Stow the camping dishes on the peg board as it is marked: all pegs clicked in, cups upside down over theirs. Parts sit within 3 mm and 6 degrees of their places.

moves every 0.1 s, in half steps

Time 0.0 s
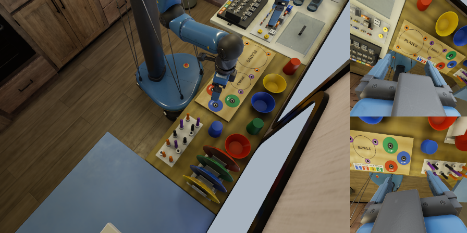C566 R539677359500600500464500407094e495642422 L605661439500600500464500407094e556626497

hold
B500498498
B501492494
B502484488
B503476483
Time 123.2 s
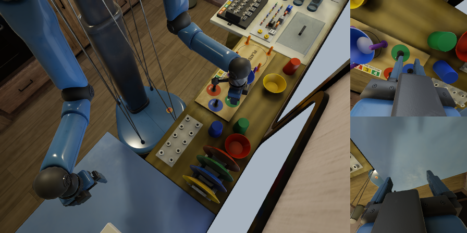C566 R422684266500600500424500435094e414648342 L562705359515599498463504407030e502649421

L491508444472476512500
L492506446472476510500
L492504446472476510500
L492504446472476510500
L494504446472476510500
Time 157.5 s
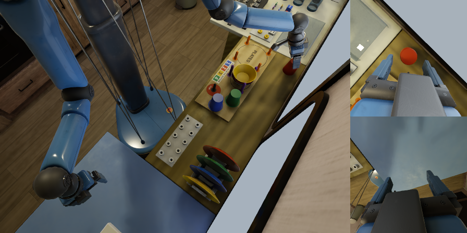C566 R422684266500600500424500435094e414648342 L643706413539592496490500400082e543636425

L515534496
L516536498
L512532499
L508524500
L504512501
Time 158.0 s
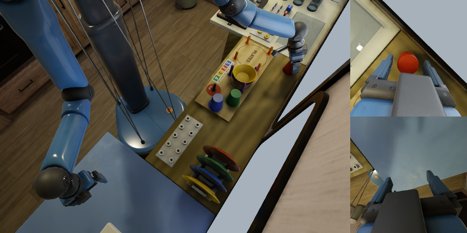C566 R422684266500600500424500435094e414648342 L647715413539592497490500400082e551629424

hold
L500498500
hold
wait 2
L500500500500500500466
hold
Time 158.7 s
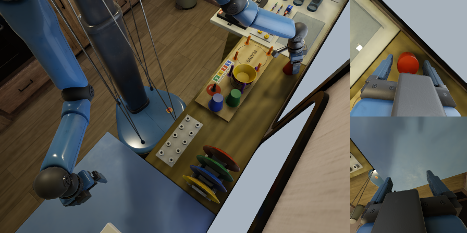C566 R422684266500600500424500435094e414648342 L647716413539592497490500400082e552629424

hold
hold
hold
hold
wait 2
L498500501500500500494
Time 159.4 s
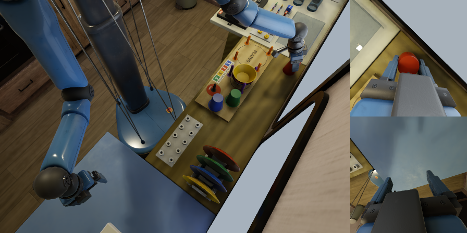C566 R422684266500600500424500435094e414648342 L647716413539592497490500400053e552629424

hold
hold
hold
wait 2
L500478500
L500452500
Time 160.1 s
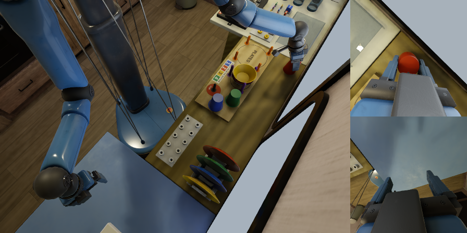C566 R422684266500600500424500435094e414648342 L647712413539592497490500400053e550630424

L500426500
L496408499
L473406493500504500500
L448418485500510500500
L424450477500514500500
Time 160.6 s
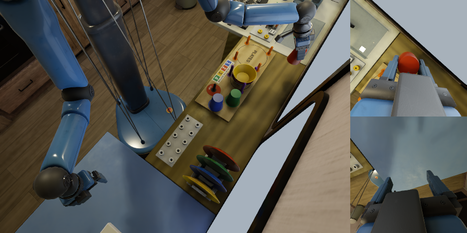C566 R422684266500600500424500435094e414648342 L641691411539592495487500401053e539638425

L404478472500518500500
L395494470500520500500
L395502470499520502500
L395504470499520502500
L395504470500520500500
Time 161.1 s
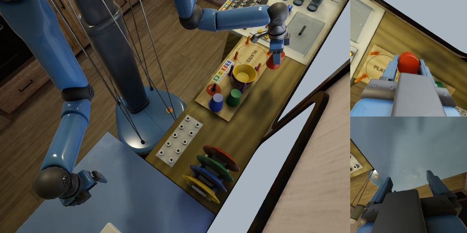C566 R422684266500600500424500435094e414648342 L613689403537592488470500405053e514648427

L394504468500520500500
L392504469500520500500
L393504470500520500500
L395504470499520502500
L395504470499520502500
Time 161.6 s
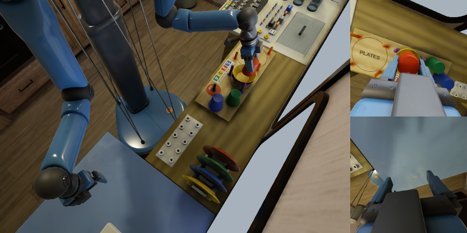C566 R422684266500600500424500435094e414648342 L581689394534592481451500413053e490650433

L395504470500520500500
L395504470500520500500
L395504470498520501500
L399504471498520501500
L406506473499518502500
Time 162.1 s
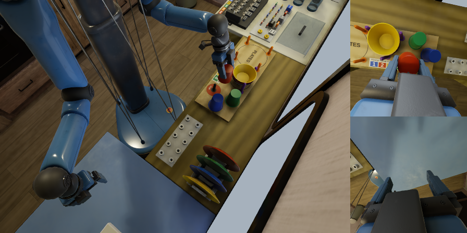C566 R422684266500600500424500435094e414648342 L552690386530592475435501424053e472646447

L433518481499512502500
L464530489500506500500
L486522495500504500500
hold
hold
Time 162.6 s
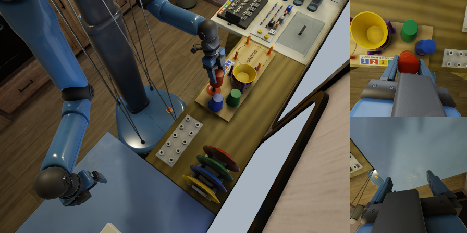C566 R422684266500600500424500435094e414648342 L545695384528592473432500427053e469644454

L499500498
hold
hold
hold
L501522502
L499546502
